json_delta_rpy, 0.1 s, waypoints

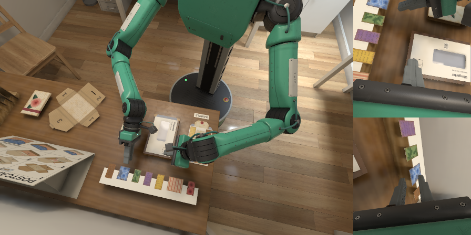R 797 2 85, 80 30 -53, 50 18 85, 25. L 694 125 94, 22 -58 -78, -93 -36 1, 0. Base. Camera 803 240 781, -35 -22 -91, -52 85 0

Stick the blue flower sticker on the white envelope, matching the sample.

{"right": {"position": {"x": 1.8, "y": -1.2, "z": -2.2}, "rotation": {"roll": 0.2, "pitch": 0.1, "yaw": -0.2}}, "left": {"position": {"x": -0.2, "y": 0.0, "z": 0.1}, "rotation": {"roll": -0.6, "pitch": 0.1, "yaw": 0.0}}, "base": {"forward": -0.3, "left": -0.4, "turn_left": 0.0}}
